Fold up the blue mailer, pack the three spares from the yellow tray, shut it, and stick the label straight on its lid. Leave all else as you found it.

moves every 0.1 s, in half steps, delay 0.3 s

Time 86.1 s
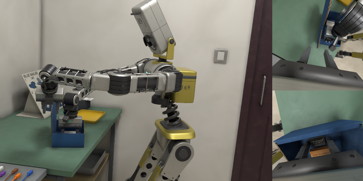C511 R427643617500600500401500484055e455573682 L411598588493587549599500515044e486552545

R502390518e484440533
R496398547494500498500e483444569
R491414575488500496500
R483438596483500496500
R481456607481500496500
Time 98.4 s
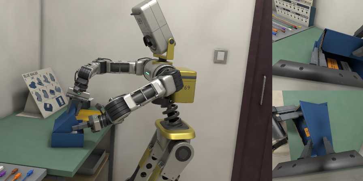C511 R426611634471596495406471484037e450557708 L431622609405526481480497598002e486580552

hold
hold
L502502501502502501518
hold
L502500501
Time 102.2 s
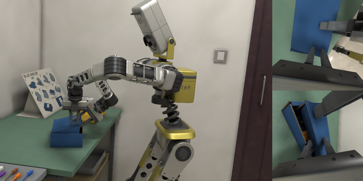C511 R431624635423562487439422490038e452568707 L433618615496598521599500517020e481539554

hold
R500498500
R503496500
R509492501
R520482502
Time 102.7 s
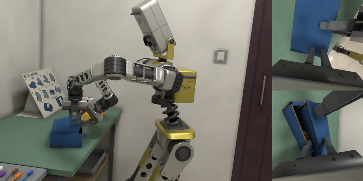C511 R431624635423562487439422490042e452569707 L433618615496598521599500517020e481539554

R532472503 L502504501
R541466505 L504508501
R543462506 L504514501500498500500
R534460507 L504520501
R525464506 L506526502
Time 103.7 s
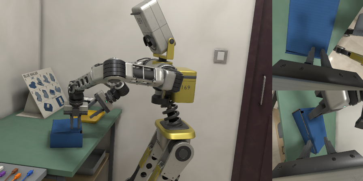C511 R445609637423562487439422490042e451564705 L434625615496598521598500518020e480542554

L500512500
hold
L500498500
L500468500e506476499
Re498492499 L500440500
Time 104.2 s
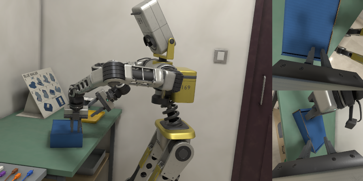C511 R446608637423562487439422490042e451564705 L434628615496598521598501518020e480544554

L500436500
L500450500
L500474500
L499490502
L500498500
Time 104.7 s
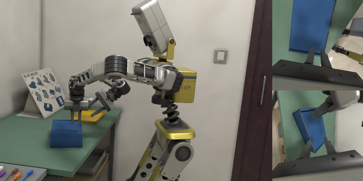C511 R445609637423562487439422490042e451563705 L434616615496598520598500518020e482537553

hold
hold
B498500498
B489500488
B475501471
R503496502 L503498502 B460502455
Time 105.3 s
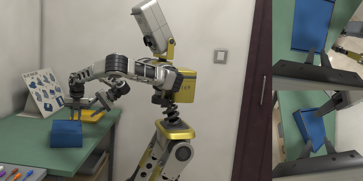C511 R445609637423562488439422490042e451563705 L434614615496598521598500517020e482537553

L502496504 B450502444
R503498502 B445502438
B446503437
B451503443
B460502454
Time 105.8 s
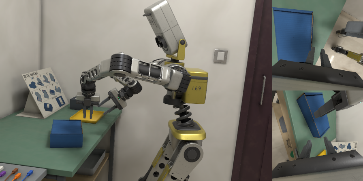C511 R464608654422562499438422499042e474563718 L449614635499598521600500502020e486537564

B474501469
R496502499 L498502499 B489501487
R494504498 L497504498
hold
hold
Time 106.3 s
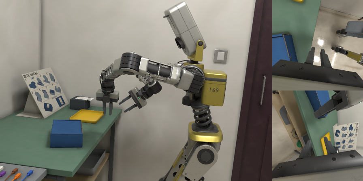C511 R488608671422562513439421510042e514563733 L470614654503598521599501485020e495537579

hold
hold
hold
R485500538475516507490 L461496482499494504480
R469500578450534516500 L419492462500488510500
R456500606432544520500 L393492451501484513500e502508487
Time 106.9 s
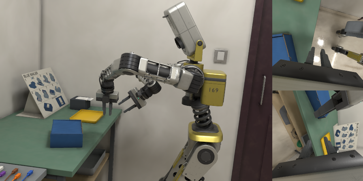C511 R487609670423562513439422510042e514563733 L470615653503598521599500485020e495537579

R451498617422550523500 L383490444501480516500e499508494
R449498626419552524500 L381488442501478516500e498510499
R451498627419552524500 L383488444502478514500e495516507
R450498629421552525500 L389488445502478514500e494520513
R451498627421552525500 L397486448501478516500e492520519
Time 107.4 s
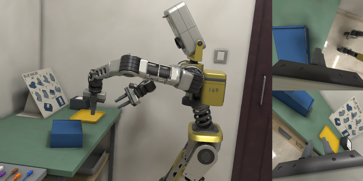C511 R478609692418556510461433563032e531569758 L448613643492597521600509497000e496539577

R453500624419550524500 L414488456502480514500e493514520
R454500620422546523500 L436490466502484511500
R456504614425542523500 L461494482503490507500
R458506607428538522500e532496510 L483498496
R461506603431534522500 L496500499499500502500
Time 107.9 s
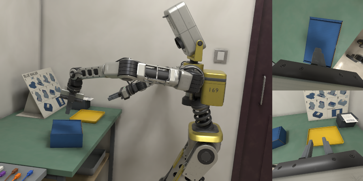C511 R463608730411544514518506598032e561571776 L418609627474595519596522519000e493544581

R463506597431530522500
R464510592433528521500
R464508592435526522500
R463508589435526522500
R465508588436526521500e488546482
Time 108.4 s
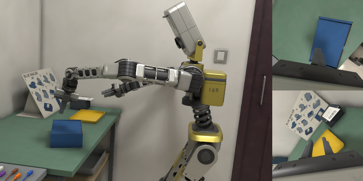C511 R452610757409537516538565566032e566572777 L414609625472594519595524522000e493545582

R469508578444522519500e486550478
R476508564457518516500e483542478
R486504537474512509500e489526485
R494502513490506503500e494514491
hold
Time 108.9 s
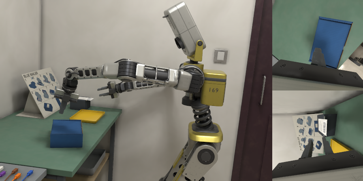C511 R443612781406529519531595508032e565582774 L414609625472594519595524522000e493545582

R498500499500500500500
hold
hold
hold
hold
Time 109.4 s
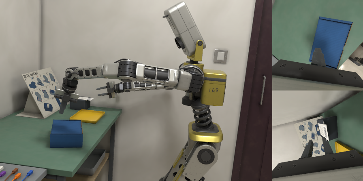C511 R440612786406528521527596494032e563585771 L414609625472594519595524522000e493545582

hold
R498500499
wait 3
R488520499502498514500
R477542501506498529500
R479562505507500532500
R481562509506502529500
R474546506505502521500
R463524503502500511500
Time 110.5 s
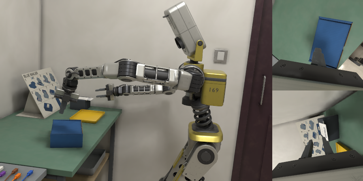C511 R437618786403514520513599497032e559602758 L414609625472594519595524522000e493545582

R461508507
R465502507
R478500504
hold
hold
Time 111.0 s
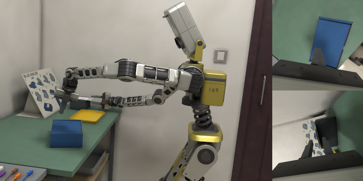C511 R429626788402500520500600500032e544604745 L414609625472594519595524522000e493545582

hold
hold
R500498500500500500468
hold
R499500502
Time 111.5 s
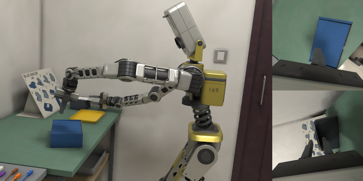C511 R426626789402500520500600500032e539601744 L414608625472594519595524522000e493545582

hold
hold
hold
hold
hold
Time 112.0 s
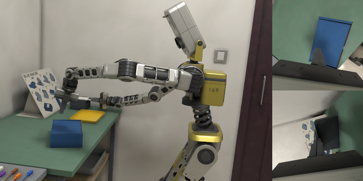C511 R426626789402500520500600500000e539600744 L414608625472594519595524522000e493545582

hold
Re502494511
hold
Re501490513
L500500500
Re501490513
hold
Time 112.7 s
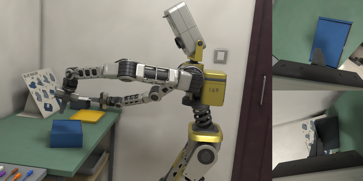C511 R426626789402500520500600500000e540599747 L414608625472594519595524522000e493545582

Re499488512
hold
Re497488510
hold
Re496486509
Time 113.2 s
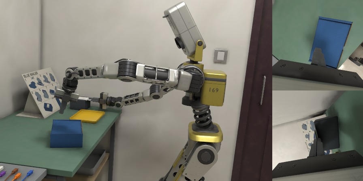C511 R426626789402500520500600500000e540597749 L414608625472594519595524522000e493545582

hold
Re494486508
hold
Re493484507
hold
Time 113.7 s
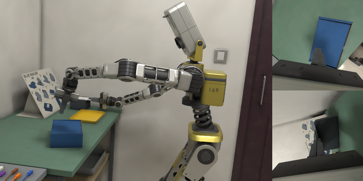C511 R426626789402500520500600500000e540595752 L414608625472594519595524522000e493545582

R500494500e501486513
R510476500e532486538 L500500497500496500500
R521454495e561492553 L501500496500494500500
R524444473e570502547 L502498497500496500500
R517442441500496500500
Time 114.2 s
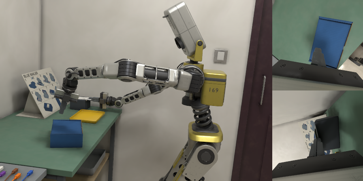C511 R427624789402500521500600500000e541590757 L414609625472594518594524523000e493545582

R508460410501492498500
R501480385503490500500
R497494373500488500500e500508493
R496498374500490500500e490502493 L498500499
R495498376501490498500
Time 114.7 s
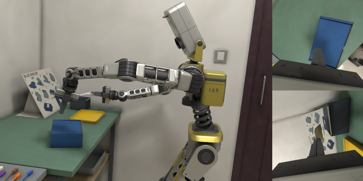C511 R431612770401501516501600500000e555594763 L414608625471594518594524524000e493544582

R496500374501490498500
R496498374501490498500
R497500377500488497500
R496500382498490499500
R498500383500490500500e468512462
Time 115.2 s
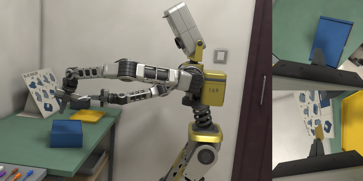C511 R430612735400502506502600500000e550596759 L414608625471594518594524524000e493544582

R498502386501490498500
R498502388500490497500
R498504388500490497500
R496502392500492500500
R497504394500492500500
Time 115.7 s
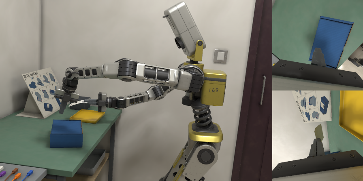C511 R430612705400504497504600500000e543599750 L414608625471594518594524524000e493544582

R498504396500490497500e468506445
R498504400501490498500e469502444
R499504401500492500500e474504437
R499504401498492499500e476504434
R499504401500492497500e479500433
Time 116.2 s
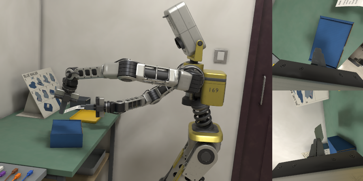C511 R429613675401505489505600501000e535603735 L414608625471594518594524524000e493544582

R498506403501492498500e481498430
R498506403501492498500e483494427
R499506411500492497500e487492432
R501504427498494499500e492492443
R501502454500496500500
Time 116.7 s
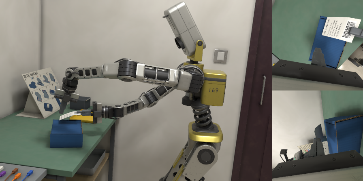C511 R429615648402506481506600501000e528604716 L414608625471594518594524524000e493544582

R500500480
R499500494
hold
hold
R499514502501500496500 L497514508
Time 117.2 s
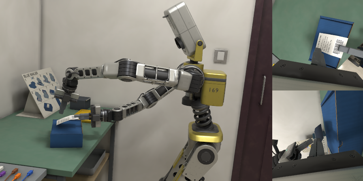C511 R429615634403507478507600501000e526602703 L414608625471594518594524524000e493544582

R499524502501502491500 L491528516
R499524502502502487500 L488534521
R502518501503502485500 L489532519
R504514501503500485500 L491532516
R506512499503500485500 L494532513502502501500
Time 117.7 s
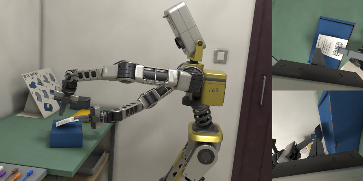C511 R429619634403511479511599502000e527602702 L413612627471594518594524524000e493547584

R504512501503500485500 L496532509
R504510501504500488500 L497530505
R502508501503500492500 L499528502
L500528500
L500524500
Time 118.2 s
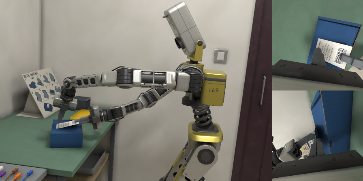C511 R430622634406526479525597505000e526601702 L411621631471594519594524524000e491554591

L500516500
L500508500
hold
hold
R500500500499500502510
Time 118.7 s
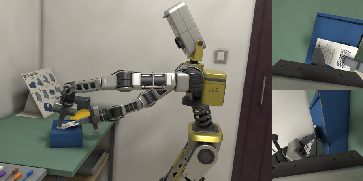C511 R430623634406528480527596506000e525601702 L411627631471594519594524524000e491558592

R502500501500500500508
R502500501
R500500500500500500500
hold
hold
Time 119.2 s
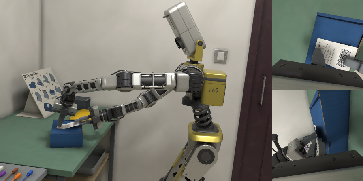C511 R430623634406528480527596506006e526601702 L411627631471594519594524524000e491558593

R503500500
hold
R509498504
R524494507
R537490509 L503496500
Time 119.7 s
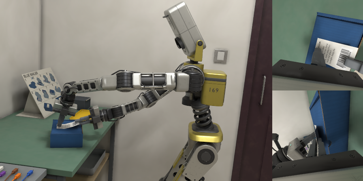C511 R430623634406528479527596506006e526601702 L411627631471594519594524524000e491558593

R541486507 L509482501
R546478508e510508531 L521476505e503464472
R552464510e507504535 L539484508
R549458510 L541504507
R542462510 L528524505
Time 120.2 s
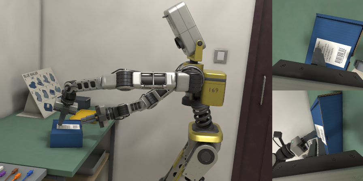C511 R439620636406528480527596506006e528604708 L412625631471594519594524524000e491557591

R527472507 L518518506
R510488503 L515492503
L522476503
L539486508
L540506509
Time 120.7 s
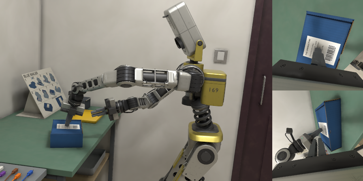C511 R450611639406528479527596506006e530605716 L421626633471594519594524524000e492551584

L529524508
L515526503e500498503
Le498498506
L502500501
hold
